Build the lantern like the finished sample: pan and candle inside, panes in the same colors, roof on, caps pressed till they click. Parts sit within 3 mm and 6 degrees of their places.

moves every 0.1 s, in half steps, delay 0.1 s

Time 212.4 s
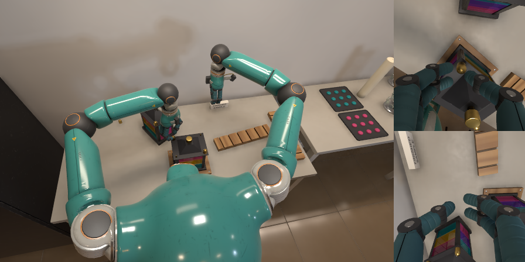C554 R524676427500600500521500402012t500485645i512514646m488514646e586630386 L478686383500600500565500576017t500517645i512483646m488483646e410636352

L412532456500468500500t500503501
L408536454500468500500
L408536454497470501500
L408534454497470501500
L408536454500470500500
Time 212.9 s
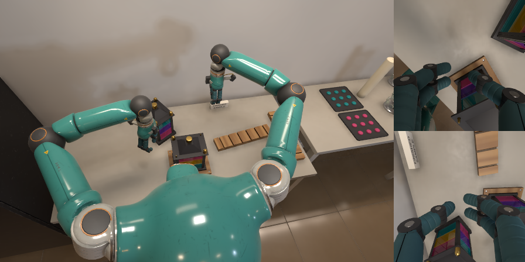C554 R524676427500600500521500402012t500485645i512514646m488514646e586630387 L455692372500600501541499591024t500522646i512480646m488480646e388639338

L408536454500470500500
L408536454499468502500
L408534454499468502500
L408534454500470500500
L408534454500470500500
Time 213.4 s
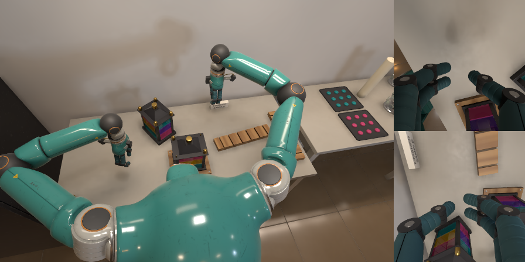C554 R524676427500600500521500402012t500485645i512514646m488514646e586630386 L430702360500600500513500599025t500522646i512480646m488480646e371642314

L408536454500470500500e470480401
L408536454500470500500
L408534454500468500500
L408532454499468502500
L408534454499470502500
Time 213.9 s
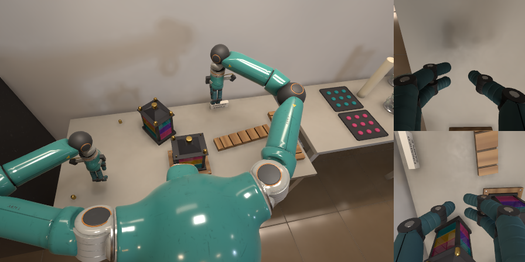C554 R524676427500600500521500402012t500485645i512514646m488514646e586630387 L406711348500600501484499599025t500522646i512480646m488480646e363637288

L408536454500470500500
L410534455500470500500
L412532456500470500500
L426528463500476500500
L446520473500482500500
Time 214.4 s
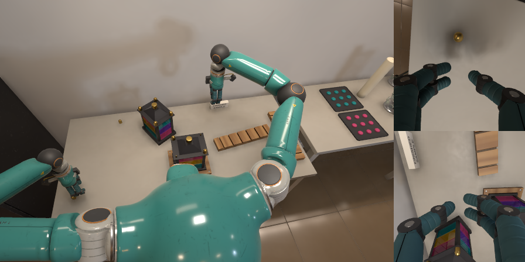C554 R524676427500600500521500402012t500485645i512514646m488514646e586630387 L381720336500600500457500590025t500522646i512480646m488480646e364630270

L467512485499488502500
L486506493
hold
hold
hold
hold
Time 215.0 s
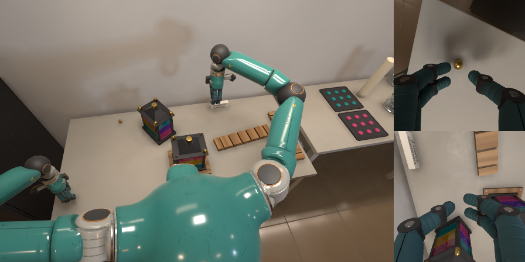C554 R524676427500600500521500402012t500485645i512514646m488514646e586630387 L373724332500600500449500586025t500522646i512480646m488480646e364629267

hold
L502498501
hold
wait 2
L498512499
L497524498
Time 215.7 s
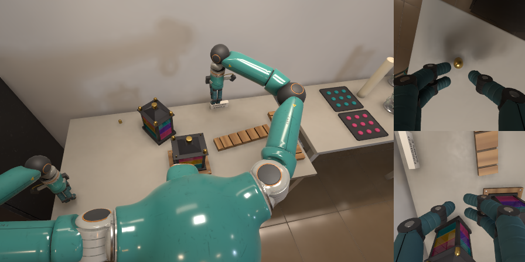C554 R524676427500600500521500402012t500485645i512514646m488514646e586630387 L373724332500600500449500586025t500522646i512480646m488480646e364629267

L497534498
L498534499
L500530500
L499524502
L500514500
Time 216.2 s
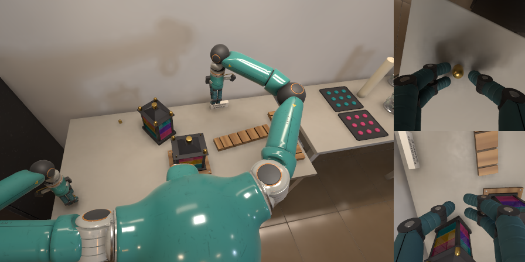C554 R524676427500600500521500402012t500485645i512514646m488514646e586630387 L373732332500600500449500586025t500522646i512480646m488480646e363633269

hold
hold
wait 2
L498500499t500495500i500503501m500503501
Li500504501m500504501
Lt500495500i500505500m500504500
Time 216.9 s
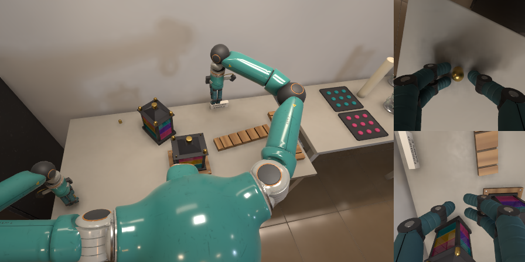C554 R524676427500600500521500402012t500485645i512514646m488514646e586630387 L372733332500600500449500586021t500519646i512481647m488481647e363634269

L498500499t500495500i500506500m500506500
Lt500496499i500504499m500503499
Lt500488496i500509497m500509497
Lt500497499i500502499m500502499
L502496501t500494498i500505499m500505499
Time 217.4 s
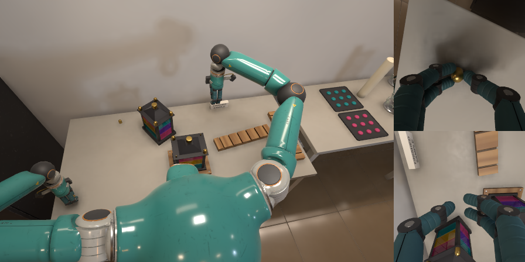C554 R524676427500600500521500402012t500485645i512514646m488514646e586630387 L372733332500600500449500586009t500513645i512488646m488486646e363634269

L503480502t500491496i500507497m500509497
L511462505
L540458512m500508497
L572460522t500492497i500505498
L589462528
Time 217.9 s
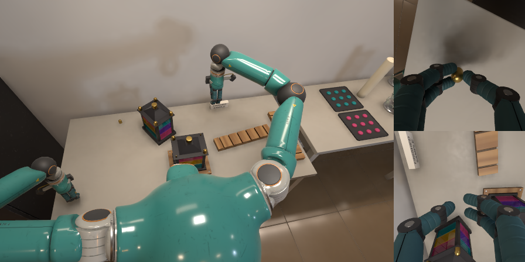C554 R524676427500600500521500402012t500485645i512514646m488514646e586630387 L378726333500600500449500586008t500513645i512489646m488487646e364631269

L594462529t500493497e494508537
L597462528501500498500i500505499m500507498
L598462529
L597462528
L595462530500500500500
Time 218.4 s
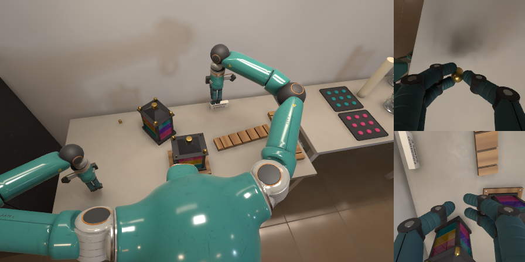C554 R524676427500600500521500402012t500485645i512514646m488514646e586630387 L404715341500600501449500586008t500513645i512488646m488487647e363635279

L595462530
L597462528t500494498m500506498e518518596
L597462528i500504498e528512603
L597462528
L597462528t500494498
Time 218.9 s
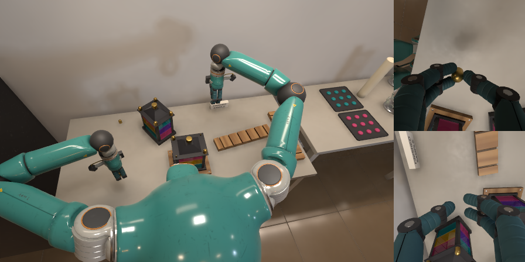C554 R524676427500600500521500402012t500485645i512514646m488514646e586630386 L430705348500600501449499586008t500513645i512488646m488487647e366641304

L595462530i500503499m500505498
L595462530
L597462528
L597460528e577478587
L598460529t500495498
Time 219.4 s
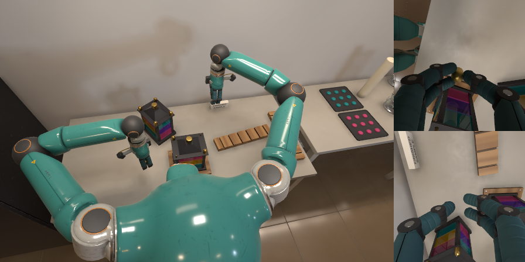C554 R524676427500600500521500402012t500485645i512514646m488514646e586630386 L456694355500600500449500586009t500513645i512488646m488487647e382641331

L597462528
L595462527
L592464528
L584472525
L558498517
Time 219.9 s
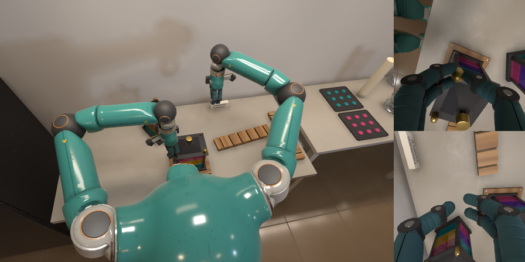C554 R524676427500600500521500402012t500485645i512514646m488514646e586630386 L481684362500600500449500586009t500513645i512488646m488487647e405634349

L529520510
L509520504
hold
hold
hold
hold
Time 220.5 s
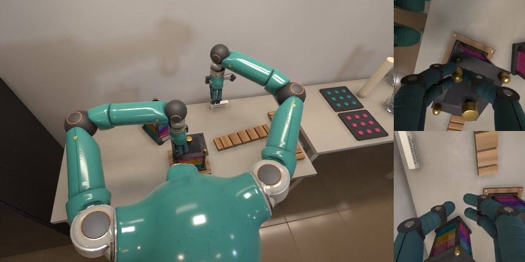C554 R524676427500600500521500402012t500485645i512514646m488514646e586630386 L487686364500600500449500586009t500513645i512488646m488487647e413635353

hold
hold
L498500499
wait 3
L492508494
L483514489
L482518491
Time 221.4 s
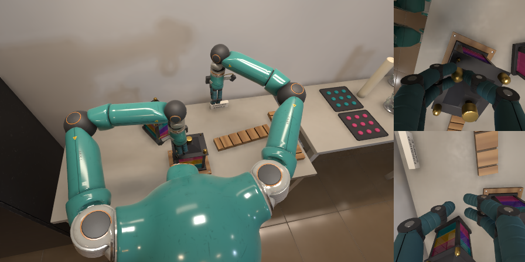C554 R524676427500600500521500402012t500485645i512514646m488514646e586630386 L487687363500600500449500586009t500513645i512488646m488487647e412635353

L489516495
L497516498
L500514500
L500514500
L500512500
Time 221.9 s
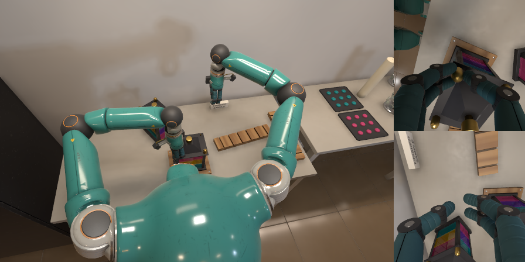C554 R524676427500600500521500402012t500485645i512514646m488514646e586630386 L484691362500600500449500586009t500513645i512488646m488487647e410638352

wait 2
Lt500494498i500504499m500506498
hold
Lt500495498i500503499m500504498
Lt500498499i500501499m500501499
L500498500t500501500i500499500m500499500
L500490500t500502500i500497500m500498500
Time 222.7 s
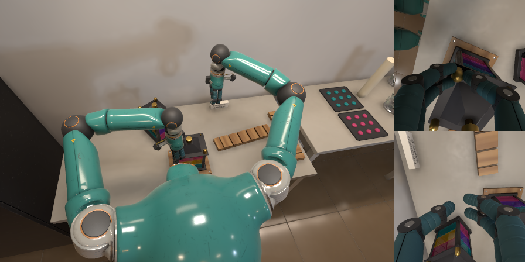C554 R524676427500600500521500402012t500485645i512514646m488514646e586630386 L484693362500600500449500586009t500513645i512488646m488487646e410639352

L500482500t500503500i500496500m500497500
L500484500m500497500
Lt500502500m500498500
hold
Lt500501500i500499500
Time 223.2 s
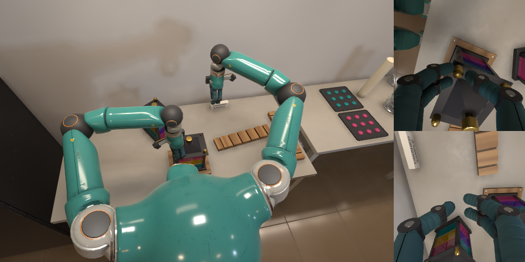C554 R524676427500600500521500402012t500485645i512514646m488514646e586630386 L484690362500600500449500586017t500517646i512484646m488483646e410637352

Lt500495500i500504500m500504500
Lm500505500
L500502500t500495500i500504500
Lt500496500i500504500m500505500
Lt500497498i500502499m500502499
L500502500t500490496i500507498m500507498
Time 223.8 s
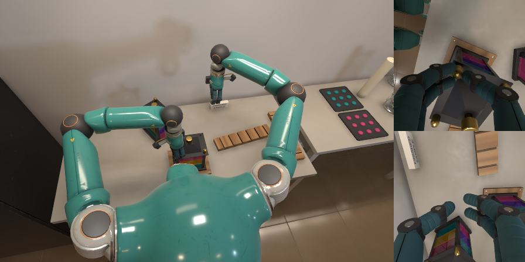C554 R524676427500600500521500402012t500485645i512514646m488514646e586630386 L484690362500600500449500586007t500512646i512488646m488488647e410637352

L500506500t500489495i500507497m500508497
L500512500t500495498i500503499m500505498
L500520500t500495498i500504498m500507497
L500524500
L500528500499500502500t500494498m500506498
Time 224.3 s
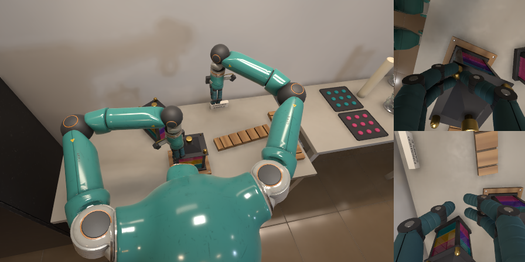C554 R524676427500600500521500402012t500485645i512514646m488514646e586630386 L484691362501600500449500586002t500509644i512491645m488488646e410638352

L501528498t500494498i500503499
L501530498m500505499
hold
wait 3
L501512498t500496499i500502500m500504499
L501498498t500499500i500501500m500501500
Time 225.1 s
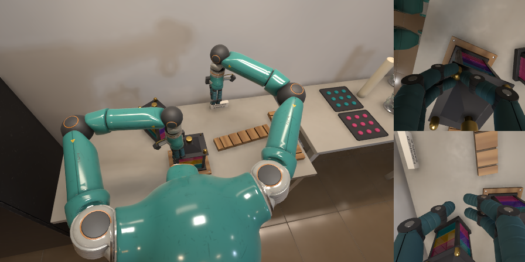C554 R524676427500600500521500402012t500485645i512514646m488514646e586630387 L484692362501600501449500586003t500509643i512491644m488488645e410639352

L501494498t500501500i500499500m500499500
L501494498t500502500i500498500m500498500
L501498498t500503500i500497500m500496500
L500504500t500503500i500496500m500496500
L500512500m500498500
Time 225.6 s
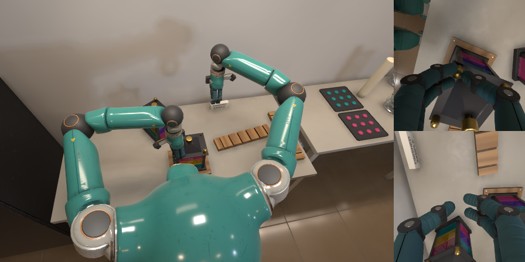C554 R524676427500600501521501402012t500485645i512514646m488514646e586630386 L484691362500600500449500586007t500512644i512489645m488486645e410638352

L500514500t500503500m500499500
L500510500t500503500i500497500m500499500
Lt500503500
Lt500502501
Lt500502501i500498501m500499501
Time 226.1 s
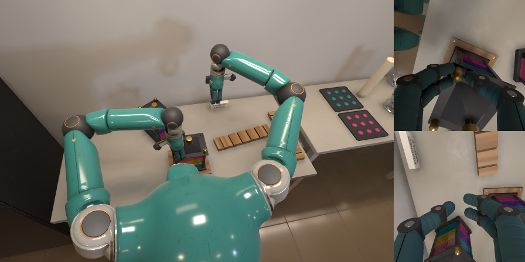C554 R524676427500600500521500402012t500485645i512514646m488514646e586630386 L484693362500600500449500586015t500516644i512485645m488484646e410639352

Lt500499501i500501501m500502501
Lt500497501m500503501
Li500503501m500504500
Lt500498500i500501500
Lt500492496i500507498m500508497
Lt500492496
Lt500495498i500503499m500505498
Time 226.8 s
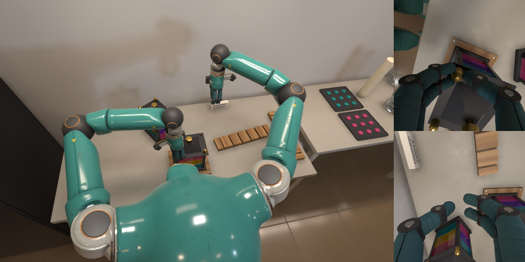C554 R524676427500600500521500402012t500485645i512514646m488514646e586630386 L484693362500600500449500586009t500513644i512488646m488486646e410639352

Lt500495498i500503499m500506498
Lt500494498i500504499m500507498
Lt500493497i500504498
L500498500t500492497i500505498m500508497
L500496500
L500494500i500504499
hold
Lt500491496i500505498m500509497
Lt500490496i500506498
hold
Lt500493498i500504499m500507498
L500498500t500498499i500501499m500502499
L500496500t500501500i500499500m500499500
L500478500t500502500i500498500m500498500
L496458502t500503500i500497500m500497500
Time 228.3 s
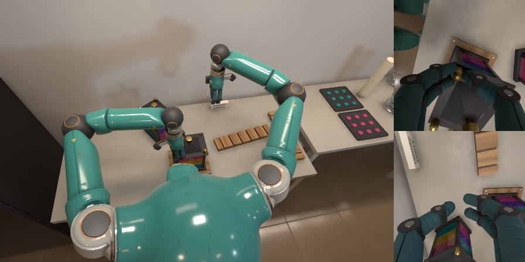C554 R524676427500600500521500402012t500485645i512514646m488514646e586630386 L484692362500600500449500586010t500514645i512488646m488486647e410639352

L480458516503492499500t500506500i500494500m500494500
L459472533504484498500i500494500
L438500550504478498500t500504500i500495500
L425526563505476496500i500497501
L420538567507474497500
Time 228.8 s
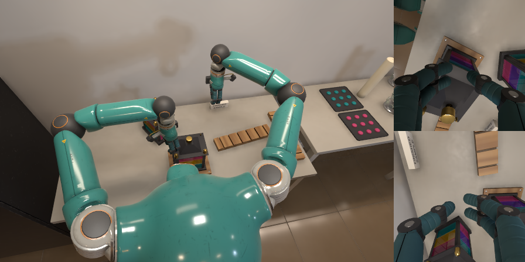C554 R524676427500600500521500402012t500485645i512514646m488514646e586630386 L476685369501600503441498580022t500520645i512482646m488480647e404635348

L420538567507472497500t500501501
L421538565507472497500i500499500
L419540564507472497500t500501500
L421540565508472498500
L420538567509472497500
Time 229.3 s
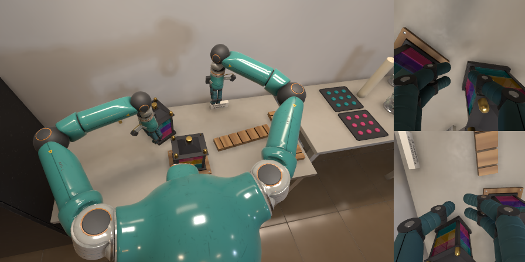C554 R524676427500600500521500402012t500485645i512514646m488514646e586630386 L455695387503600508422497563025t500521646i512480647m488480647e391641340

L421538565508472496500
L421538565507472497500
L421538565508472498500
L421538565508472498500
L421538565507472497500
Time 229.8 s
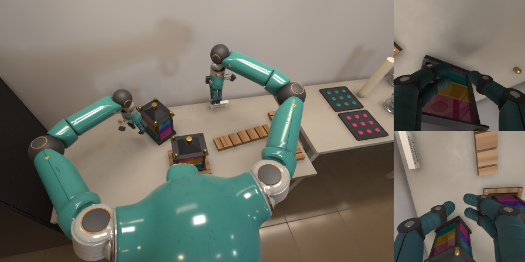C554 R524676427500600500521500402012t500485645i512514646m488514646e586630386 L434706406503599516408497540025t500522645i512479647m488480647e387648337

L422538566507474497500
L422538566509474497500
L422536566509472497500
L425536566508472498500
L430532562508474498500
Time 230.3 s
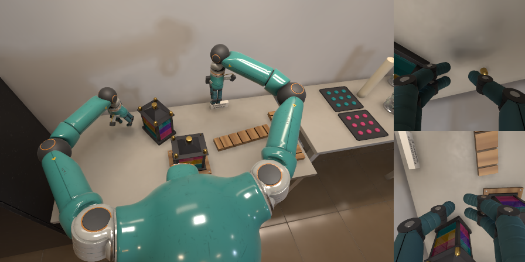C554 R524676427500600500521500402012t500485645i512514646m488514646e586630386 L413716424502598522401499515025t500522645i512479647m488480647e390654339

L445526547506480499500
L463516533506486499500
L482506519
L496502507
hold
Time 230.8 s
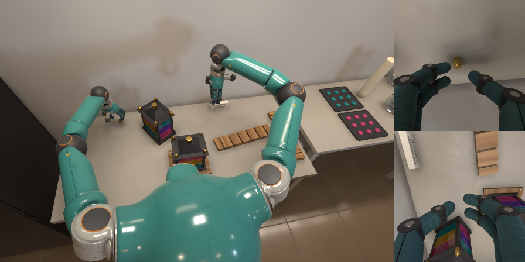C554 R524676427500600500521500402012t500485645i512514646m488514646e586630386 L400722435500597526400500499025t500522645i512479647m488480647e399657345

hold
L503512502
L504526505
L504536508497500501500
L502536508
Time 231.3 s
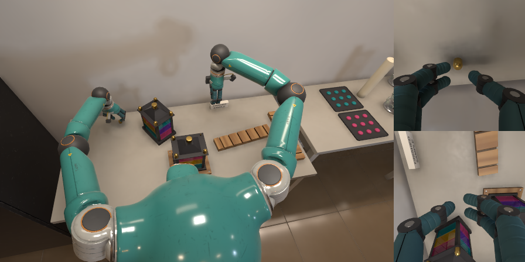C554 R524676427500600500521500402012t500485645i512514646m488514646e586630386 L400725436500596527400500499025t500522645i512479647m488480647e401659346

L502530508
L500524507
L499514504
hold
hold
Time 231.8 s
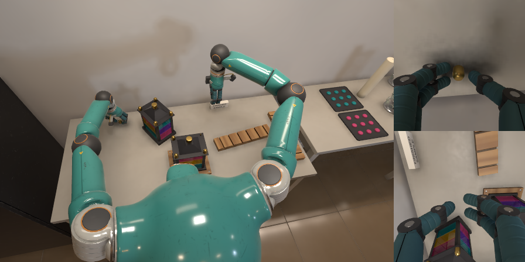C554 R524676427500600500521500402012t500485645i512514646m488514646e586630386 L401732437499597525400500499025t500522645i512479647m488480647e409662349

hold
L501500498t500495500i500505500m500506500
hold
L498500499i500505500m500506500
L498500499501500498500t500495500i500505500m500505499
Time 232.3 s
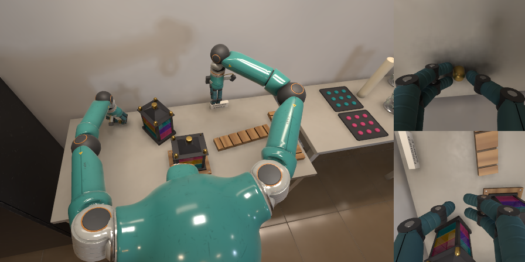C554 R524676427500600500521500402012t500485645i512514646m488514646e586630386 L401732437499597525400500499017t500518645i512483647m488484647e408662349

Lt500498500i500502500m500501499
Lt500493498i500505498m500506498
Lt500488495i500509496m500511496
L500496500t500493497i500506498m500508498
L500480500t500494497m500508497
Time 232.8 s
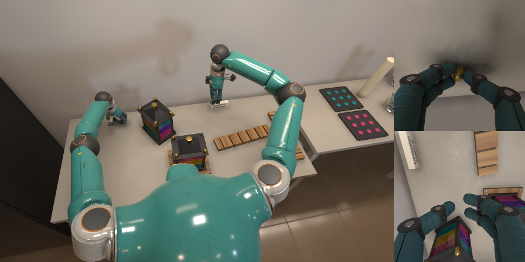C554 R524676427500600500521500402012t500485645i512514646m488514646e586630386 L401732437500597526400500499008t500513644i512489645m488487646e407662349

L500458500t500493497i500504499m500509497
L501432498500504500500t500491496i500505498m500510496
L501414496500506500500
L501402496500508500500i500505498m500511496
L504398493500510500500
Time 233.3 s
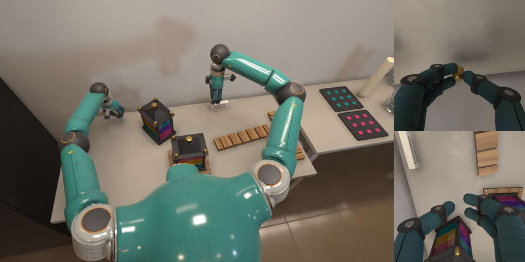C554 R524676427500600500521500402012t500485645i512514646m488514646e586630386 L401716437500596526400500502007t500513644i512490645m488487646e402655347

L513398487500510500500
L526404479498510499500
L545420465498512499500
L562438454500512500500
L573462445500510500500
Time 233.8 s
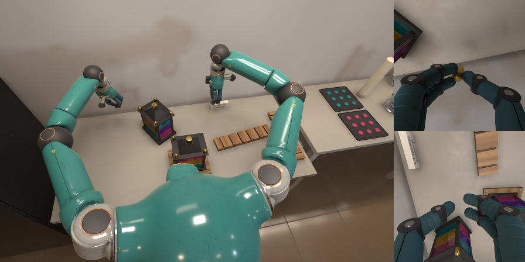C554 R524676427500600500521500402012t500485645i512514646m488514646e586630386 L408692430503596526401500512007t500513644i512490645m488488647e394643343

L579476439498510499500t500490496i500506498m500512495
L583486437498510499500t500488495i500507497
L584488438498510499500m500513494
L586490439498510499500i500507497
L586490442498510499500
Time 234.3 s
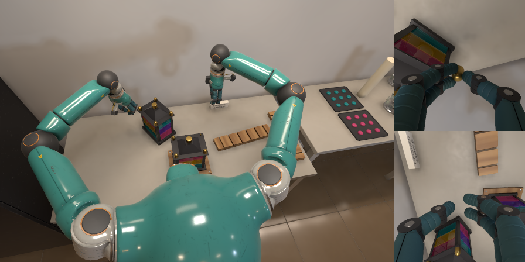C554 R524676427500600500521500402012t500485645i512514646m488514646e586630386 L429686414505596526402499521006t500512644i512490645m488488646e387640336

L590490444498510499500t500491497i500505499m500511496
L593488451498510499500t500493497i500504499m500510496
L595488458498510499500t500493498i500503499e527486525
L597488466500510500500m500509497
L600488473500510500500t500494498i500502499
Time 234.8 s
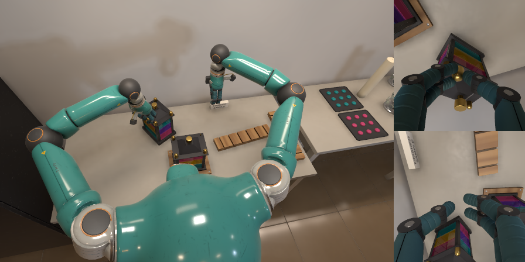C554 R524676427500600500521500402012t500485645i512514646m488514646e586630387 L454683400507597525405500530007t500513645i512490645m488488646e390637339

L603488479500508500500m500508497
L604490485499508497500t500495498i500501499
L603488489499510497500m500507497
L602488491500510500500t500496498
L604488492500510500500i500501500
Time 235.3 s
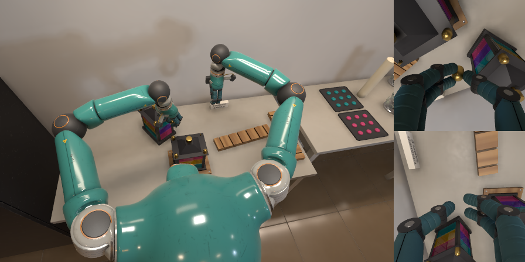C554 R524676427500600500521500402012t500485645i512514646m488514646e586630387 L481680395510597524407500538008t500513645i512490645m488488647e406635350

L604488492500510500500t500495498
L601492493501508498500t500494498i500502500m500508497
L592512492501510498500
L575532492500510500500i500502499
L544540496500508500500
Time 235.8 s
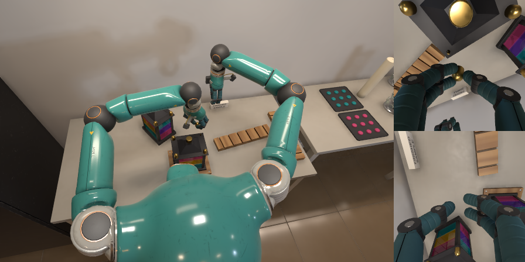C554 R524676427500600500521500402012t500485645i512514646m488514646e586630387 L508680392512597523411500546008t500514645i512490646m488488647e428633357

L517538499501506498500
L502526501m500507497
Lt500495498i500501500
hold
hold
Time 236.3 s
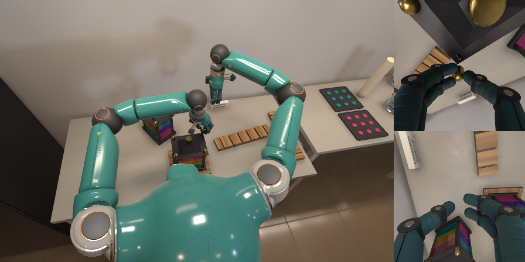C554 R524676427500600500521500402012t500485645i512514646m488514646e586630387 L512686392513597523413500549008t500514645i512490645m488488647e432637358

L496512492
L492524487
L494524491499500502500
L498520496
L501518498
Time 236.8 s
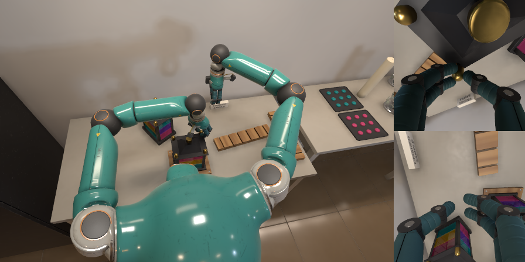C554 R524676427500600500521500402012t500485645i512514646m488514646e586630387 L510690390512597523413500549008t500514645i512490646m488488647e430639358

L500518500i500502499
Lt500493497i500503499m500508497
Lt500491496i500503499m500509497
Lt500489495i500505498m500510496
Lt500488495m500511496
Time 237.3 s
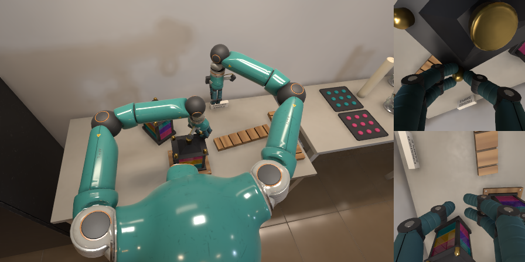C554 R524676427500600500521500402012t500485645i512514646m488514646e586630387 L510692390513597522413500549007t500514645i512490645m488489646e430640358

Lt500491496i500504498m500508497
L502504501t500497499i500501499m500503499
L500500500499500502500t500501500i500499500m500499500
L502496501488500507500t500502500i500498500m500498500
L502492504477500513500t500502500i500497501m500498500
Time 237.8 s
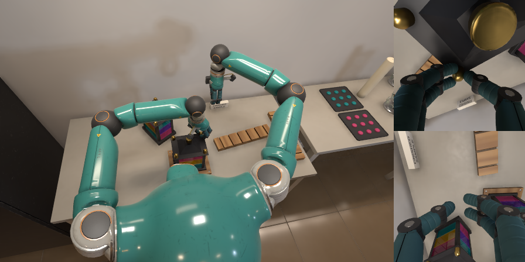C554 R524676427500600500521500402012t500485645i512514646m488514646e586630387 L510692390512597521413500549009t500515645i512490645m488488646e430640358

L504488505470500516500i500498500
L502488504470500516500m500499500
L502492501482500509500i500498500m500498500
Lt500501500i500497501m500497500
Li500496501
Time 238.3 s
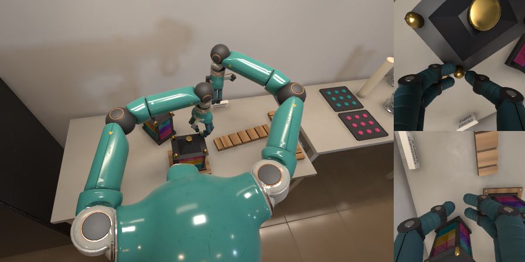C554 R524676427500600500521500402012t500485645i512514646m488514646e586630387 L511690390500600500413500549013t500516645i512487645m488485646e442637359

Li500497501
Lt500497501i500502501m500503501
L499502502499500502500
L497502501t500496500i500504500m500504500
Lt500495500i500505500m500505500
Lt500493497i500505498m500506498
